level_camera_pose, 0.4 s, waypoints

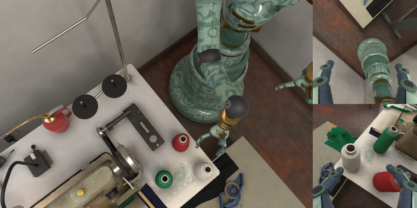R 166 856 103, -37 70 -61, -92 -21 32, 60, tips 0 -36 97, 0 36 97. L 425 785 277, 0 100 0, -99 0 12, 83, tips 0 50 96, 0 -49 97. Camera 1004, 0 96 28, 100 0 0
R541714276463570439408479532060t500500500i500500500 L606696319500600500401500512083t500500500i500500500

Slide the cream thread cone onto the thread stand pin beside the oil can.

R545713263461579453422499563061
